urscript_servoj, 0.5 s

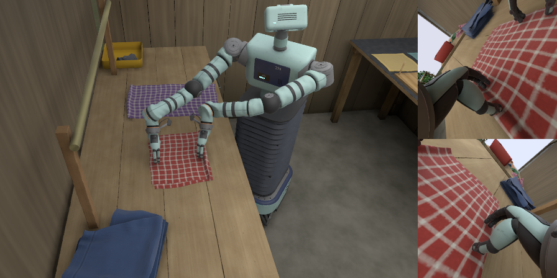R joints 63 26 4 39 69 -82 -23, 695 -283 821, 0 1 -100, 79 61 1, 49, tips 13 8 104, 18 70 105, 3 70 105. L joints 94 -4 -86 48 80 -97 131, 552 -131 819, -1 0 -100, -92 -38 1, 49, tips 12 -9 105, 18 -70 105, 3 -70 105. Torso joints 209. Base. Camera 1526 463 1893, -66 -37 -66, -52 85 4
servoj([1.1058, 0.4576, 0.0743, 0.6843, 1.1976, -1.4232, -0.4082]) # right
rq_move(99) # right
set_thumb([0.013, 0.008, 0.104]) # right
set_index([0.018, 0.070, 0.105]) # right
set_middle([0.003, 0.070, 0.105]) # right
servoj([1.6347, -0.0783, -1.4953, 0.8385, 1.3945, -1.6899, 2.2905]) # left
rq_move(100) # left
set_thumb([0.012, -0.009, 0.105]) # left
set_index([0.018, -0.070, 0.105]) # left
set_middle([0.003, -0.070, 0.105]) # left
set_torso([0.209])
set_base([0.000, 0.000, 0.0000])

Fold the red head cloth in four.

servoj([1.1142, 0.4518, 0.0728, 0.6319, 1.1892, -1.3803, -0.4533]) # right
rq_move(113) # right
set_thumb([0.013, 0.012, 0.104]) # right
set_index([0.018, 0.067, 0.105]) # right
set_middle([0.003, 0.068, 0.105]) # right
servoj([1.6181, -0.1095, -1.5030, 0.7794, 1.3696, -1.6522, 2.2611]) # left
rq_move(111) # left
set_thumb([0.013, -0.012, 0.104]) # left
set_index([0.017, -0.067, 0.106]) # left
set_middle([0.003, -0.068, 0.106]) # left
set_base([0.000, 0.000, 0.0001])
